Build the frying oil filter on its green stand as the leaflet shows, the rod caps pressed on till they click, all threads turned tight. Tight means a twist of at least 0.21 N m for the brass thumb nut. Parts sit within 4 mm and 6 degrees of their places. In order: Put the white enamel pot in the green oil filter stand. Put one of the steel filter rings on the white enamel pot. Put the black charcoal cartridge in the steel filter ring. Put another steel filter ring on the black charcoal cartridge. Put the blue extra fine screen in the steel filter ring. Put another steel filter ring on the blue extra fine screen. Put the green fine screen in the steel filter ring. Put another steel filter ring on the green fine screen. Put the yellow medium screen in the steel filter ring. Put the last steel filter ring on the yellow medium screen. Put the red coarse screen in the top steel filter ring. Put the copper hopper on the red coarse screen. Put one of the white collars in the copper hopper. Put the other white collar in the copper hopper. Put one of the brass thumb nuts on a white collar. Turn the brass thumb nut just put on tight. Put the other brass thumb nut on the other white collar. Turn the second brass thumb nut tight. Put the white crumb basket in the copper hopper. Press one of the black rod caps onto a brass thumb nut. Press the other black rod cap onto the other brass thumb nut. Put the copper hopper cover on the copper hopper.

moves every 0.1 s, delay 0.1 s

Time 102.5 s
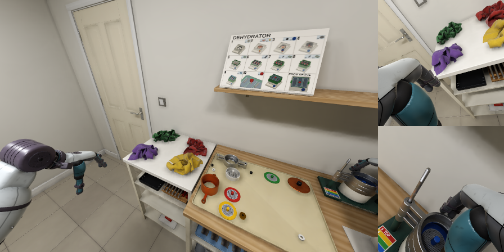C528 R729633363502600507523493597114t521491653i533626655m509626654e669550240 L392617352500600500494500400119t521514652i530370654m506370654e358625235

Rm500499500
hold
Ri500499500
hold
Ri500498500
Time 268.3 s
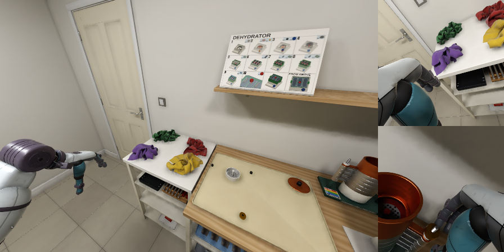C528 R755615350502600503548497587032t522532653i534584654m509584654e665574244 L392617352500600500494500400119t521514652i530370654m506370654e358625235

R488498505
R489499504500498500500
R494498503500487500500
R499500501500476501500t500501500i500499500m500499500
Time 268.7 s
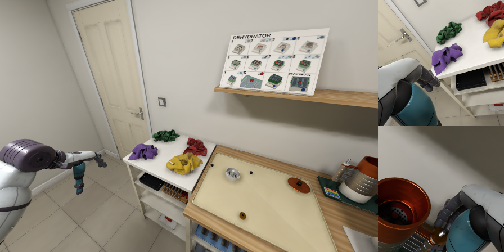C528 R750614352502600503546497589032t522532653i534584654m509584654e666575242 L392617352500600500494500400119t521514652i530370654m506370654e358625235

R501500500500479501500t500504500i500496500m500495500
R500501501t500507500i500492500
R500500500500498500500i500495500m500495500
Rt500499500i501500500m500495500
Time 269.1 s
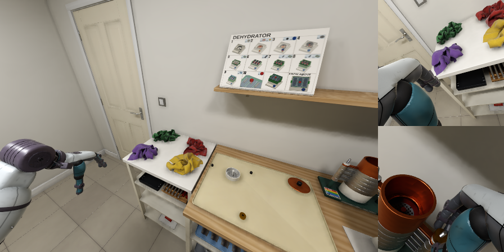C528 R750614352501600503525497597024t521536653i534580655m509580654e664572248 L392617352500600500494500400119t521514652i530370654m506370654e358625235

Rt500499500i500499500m500498500
R500500500t501508498i499493498m500497498
Rt502518495i498489497m500492496
R500500500500501500500t502525492i498486496m499489495
